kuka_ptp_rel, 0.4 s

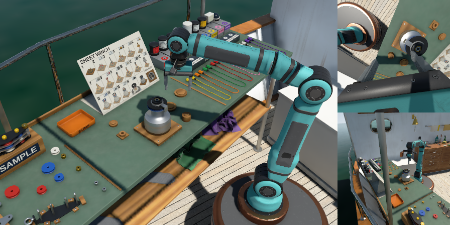R joints -41 -11 94 0 97 77, 414 307 272, 0 0 -100, 59 81 0, 90. Base. Camera -597 1037 1168, 64 -43 -64, -56 -83 0

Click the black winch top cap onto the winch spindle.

PTP_REL {A1 0.05, A2 -0.31, A3 0.28, A4 0.01, A5 0.04, A6 -0.04}
